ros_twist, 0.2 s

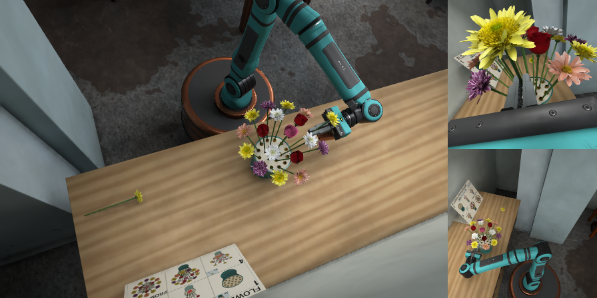R 577 -105 1075, -17 -98 -10, -99 17 1, 4. Base. Camera 729 -688 1968, -26 28 -92, 52 85 11

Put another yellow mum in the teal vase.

twist: {linear: {x: -0.007, y: -0.034, z: -0.067}, angular: {x: 0.00, y: 0.00, z: 0.00}}
gripper: {position: 0.006}
cmd_vel: {linear: {x: 0.000, y: 0.000}, angular: {z: 0.00}}
